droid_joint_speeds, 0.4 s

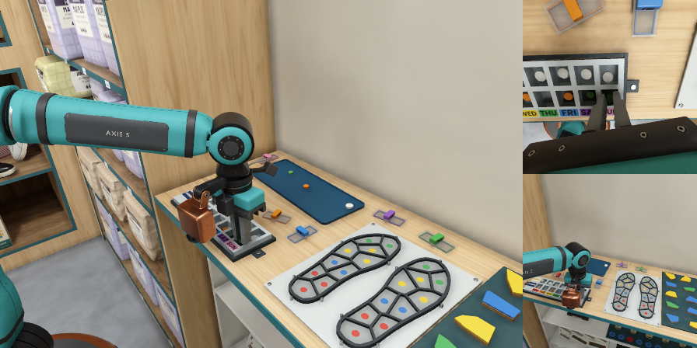R joints 25 -1 103 0 77 137, 590 -247 31, 0 0 -100, 31 -95 0, 12. Camera 327 -867 523, 41 79 -46, 87 -49 -7

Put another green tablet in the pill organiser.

[0.00, 0.00, 0.00, 0.00, 0.01, 0.00, 0.79]
